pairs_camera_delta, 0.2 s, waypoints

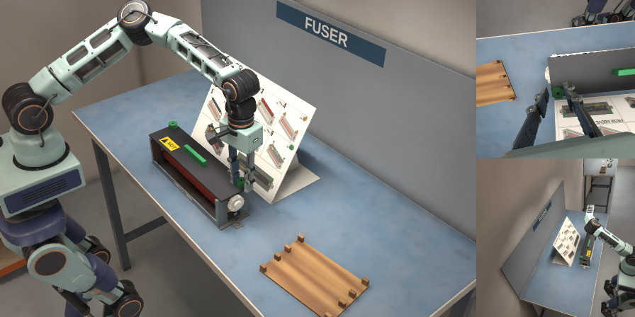R 9 57 1377, 1 79 61, -72 -41 56, 36. Base. Camera 1013, -2 -79 -61

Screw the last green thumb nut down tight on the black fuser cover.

position x=+0 y=+2 z=-2 rotation rx=-0.8 ry=-21.0 rz=-16.1 grip=-1 | base forward=+0 left=+0 turn_left=+0.0
